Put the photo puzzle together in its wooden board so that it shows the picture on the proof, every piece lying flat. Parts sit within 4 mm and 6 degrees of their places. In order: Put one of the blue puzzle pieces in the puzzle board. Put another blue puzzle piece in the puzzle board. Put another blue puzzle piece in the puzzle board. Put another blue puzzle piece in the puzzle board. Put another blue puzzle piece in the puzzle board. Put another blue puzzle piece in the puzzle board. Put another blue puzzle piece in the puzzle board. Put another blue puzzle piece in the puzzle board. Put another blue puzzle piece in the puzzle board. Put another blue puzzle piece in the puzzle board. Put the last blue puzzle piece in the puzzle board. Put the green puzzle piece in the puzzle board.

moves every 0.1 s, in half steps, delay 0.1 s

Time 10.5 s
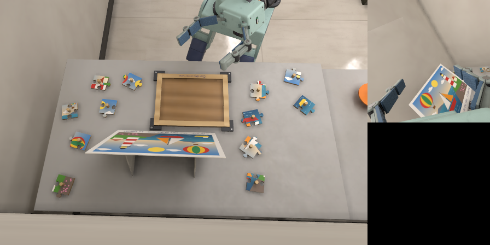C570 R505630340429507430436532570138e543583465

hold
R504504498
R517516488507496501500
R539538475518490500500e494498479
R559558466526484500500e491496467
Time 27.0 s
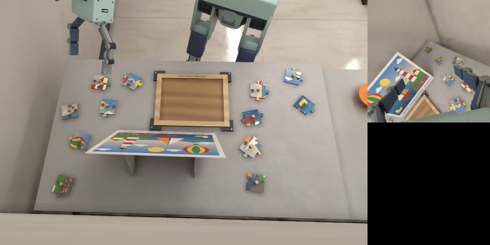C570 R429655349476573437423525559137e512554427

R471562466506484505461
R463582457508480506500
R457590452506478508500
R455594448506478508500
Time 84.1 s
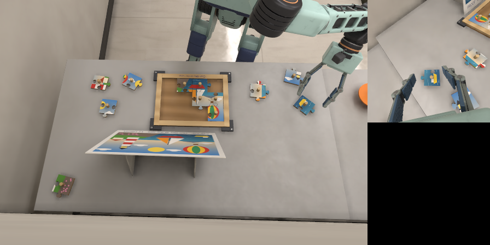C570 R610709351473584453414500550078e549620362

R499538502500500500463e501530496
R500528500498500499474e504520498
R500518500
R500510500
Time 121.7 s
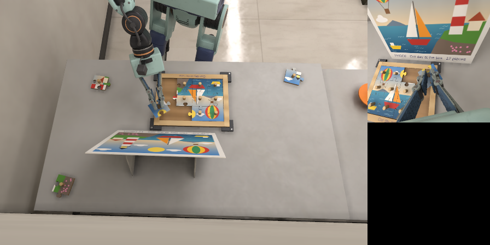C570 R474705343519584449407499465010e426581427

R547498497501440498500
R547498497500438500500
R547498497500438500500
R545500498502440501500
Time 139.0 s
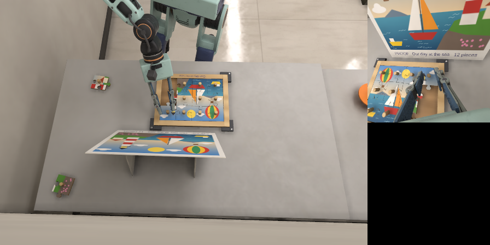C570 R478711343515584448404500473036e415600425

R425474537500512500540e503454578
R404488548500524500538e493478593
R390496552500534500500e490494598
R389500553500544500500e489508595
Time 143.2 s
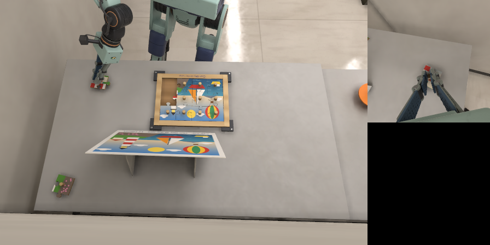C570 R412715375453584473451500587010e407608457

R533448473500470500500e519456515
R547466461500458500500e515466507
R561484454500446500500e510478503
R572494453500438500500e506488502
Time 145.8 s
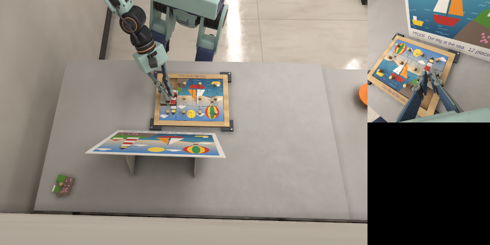C570 R480713357532584456420500441010e418589432

R501502498500498500500
R503504497
R500506497
hold
R500504500
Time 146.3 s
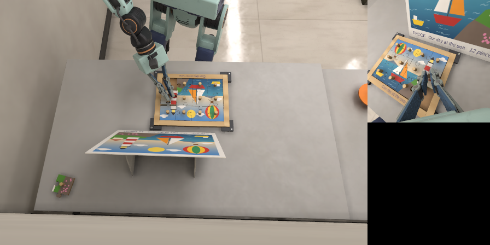C570 R481714357533584456420500440010e418590431

R500504500
R500506500
R500506500
hold
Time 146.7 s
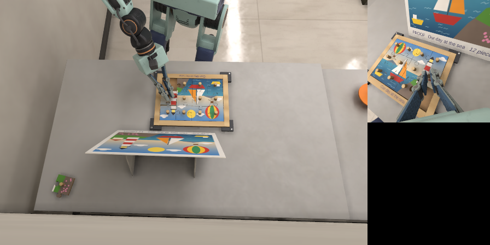C570 R480715357533584456420500440010e417591431

hold
hold
R500502500500498500500
R500504500
R500506500500498500500
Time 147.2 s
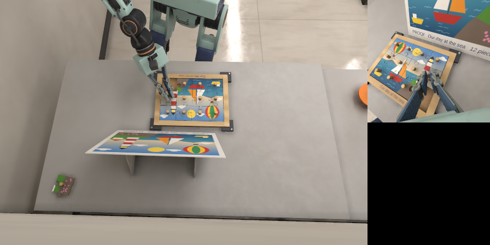C570 R480716357533584457420500440010e417592431

R500506500
hold
R500504500
hold
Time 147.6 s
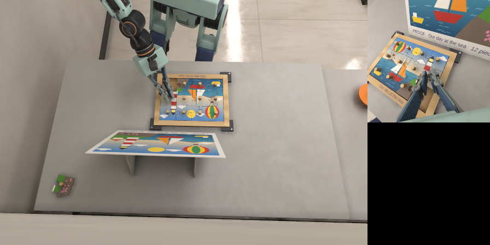C570 R480716357534584457421500439010e417592430

hold
R500500500500500500500
hold
hold
hold
R500500500500500500520
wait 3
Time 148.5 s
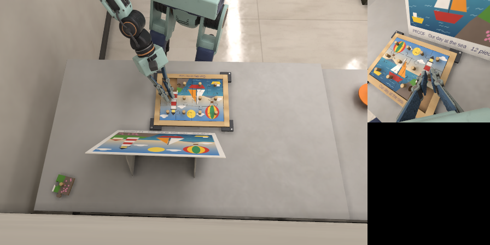C570 R480716357534584457421500439016e417592431

hold
hold
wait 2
R502492501500500500504
R500480500
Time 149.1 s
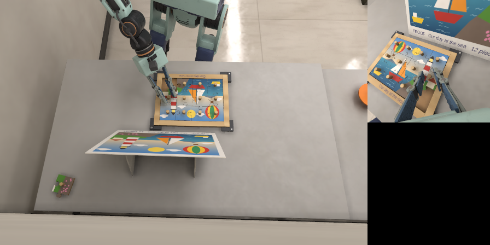C570 R480716357534584457421500439030e417592431

R489460501500504500500
R476442501500508500530
R449436502500518500500
R426444499500526500540
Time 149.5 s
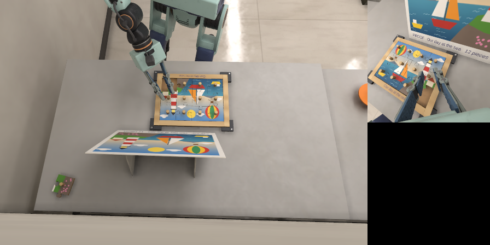C570 R478708357532584456419500441030e424580433

R404454491498534499540
R390462479498538499540
R385468467500542500529
R389474455500542500500
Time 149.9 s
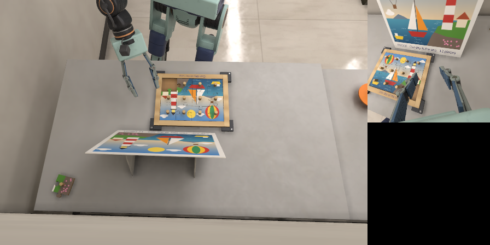C570 R458697355521583449408500462076e436567440

R394482444497542500500
R397488433499542502500
R403496426500540500500
R412498415499538502500
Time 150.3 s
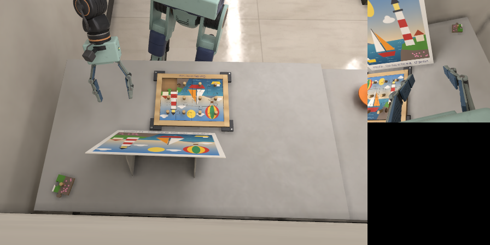C570 R435693344505583445400501493090e441564434

R418504411499538502500
R426508411499536502500
R432514403499534502500
R435518397499534502500
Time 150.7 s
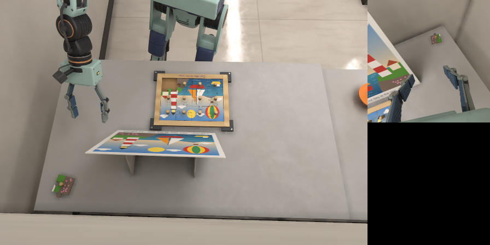C570 R417694325490583445402501520090e448568414

R439522395500532503500
R444524395499532504500
R448526393499530504500
R450528391499528504500
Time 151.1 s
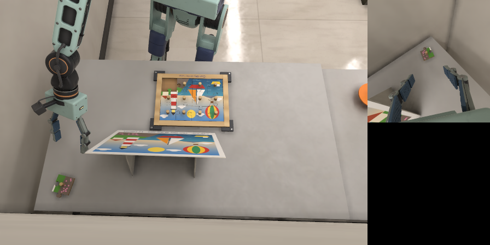C570 R403698303477583449409501542090e463581388

R459528399499526504500
R467528414497522503500
R478520438497514503500
R485516462499508502500
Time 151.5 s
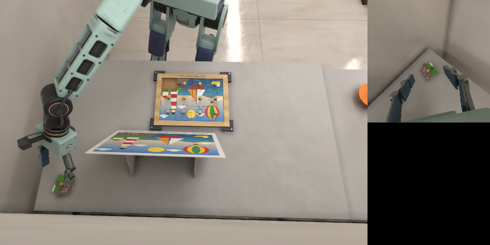C570 R394703282467582454419500558090e473606370

R491510482499506502500
hold
hold
hold
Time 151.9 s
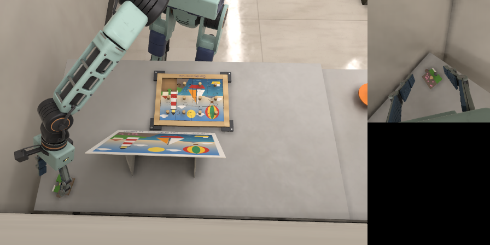C570 R392705277465582455421500562090e473615367

hold
hold
R500516503500500500465
R500532503500500500460
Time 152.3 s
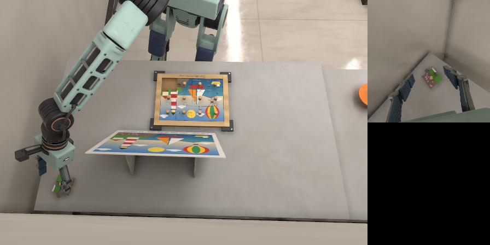C570 R392705277465582455421500562090e474615367

R499544502500500500460
R500546500500500500460
R500540500500500500460
R500530500500500500469
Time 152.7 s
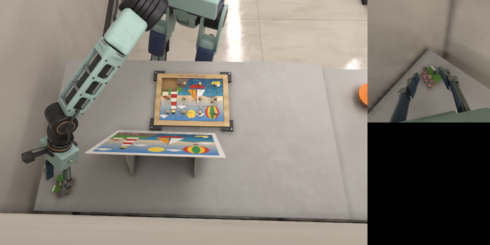C570 R392714277465582455421500562055e472619366

R500518500
R500510500
hold
hold
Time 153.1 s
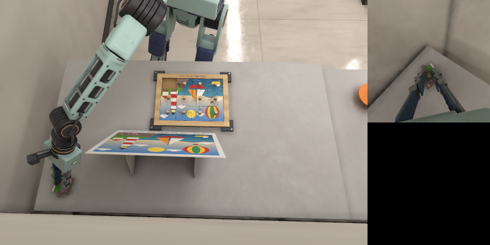C570 R392718277465582455421500562024e472623366

R500500500500498500476
hold
hold
hold
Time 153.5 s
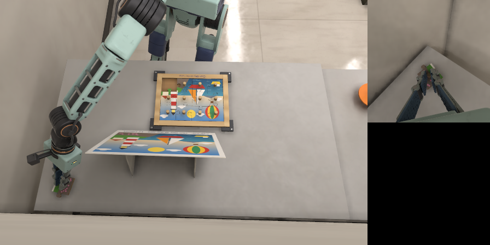C570 R392718277465582455421500561011e471622366

hold
hold
hold
hold
R500486500
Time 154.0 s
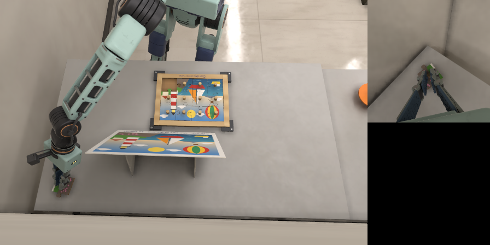C570 R392718277465582455421500561010e471622366

R502472501
R504450511500496500500
R507440529500488500500e495416522
R515446554500478500500e470386543
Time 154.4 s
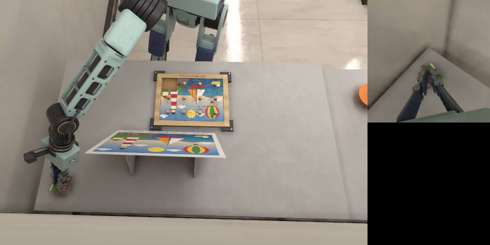C570 R393713278465582454420500560010e472617367

R525466577501466498500e444380565
R537486593501458498500
R547496603501452498500
R554498607501448498500
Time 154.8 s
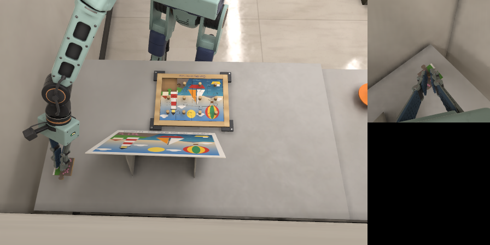C570 R398705293476582447409499541010e461592380

R560498606503446497500
R567500604501446496500
R572504601500448497500
R575504598501448498500
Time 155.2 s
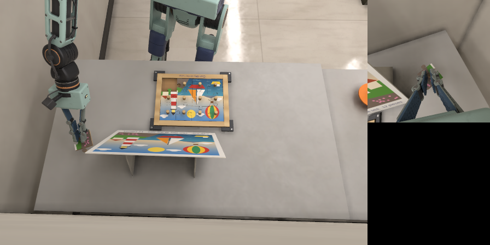C570 R411704316497582443400499504010e444579403

R580504595503448497500
R586504591503450497500e493478541
R587504587501452498500e496482536
R591504585501452498500
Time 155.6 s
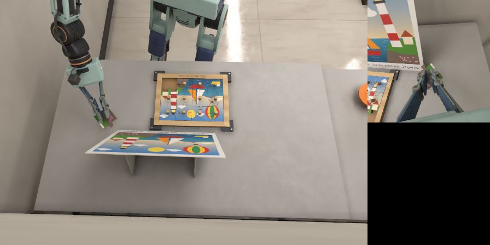C570 R428704336518582446405499467010e441572415

R596504582503452497500
R597502577503454497500
R600502574501454498500
R603504570501454498500
